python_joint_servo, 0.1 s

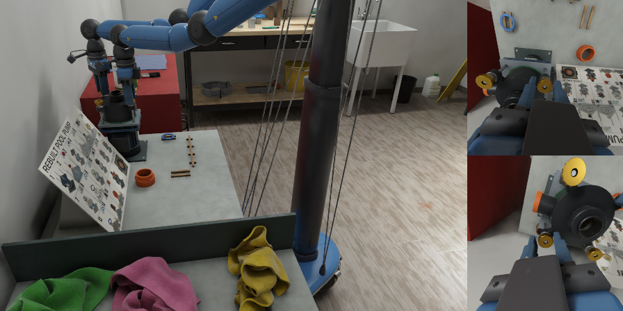R joints 6 43 50 0 -93 148, 671 -278 252, 0 0 -100, -43 90 0, 35. L joints -38 49 38 0 -87 -151, 566 -159 251, 0 0 -100, 16 99 0, 36. Torso joints 833. Base. Camera 483 1106 724, -20 -84 -50, -97 23 1
right.servo_j([0.104, 0.753, 0.866, -0.001, -1.619, 2.591])
right.gripper.move(0.035)
left.servo_j([-0.658, 0.856, 0.668, -0.002, -1.527, -2.641])
left.gripper.move(0.036)
torso.move(0.833)
base.move(0.000, 0.000, 0.000)

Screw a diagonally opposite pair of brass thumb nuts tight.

right.servo_j([0.102, 0.751, 0.868, -0.001, -1.619, 2.095])
left.servo_j([-0.655, 0.857, 0.664, 0.000, -1.525, -2.146])
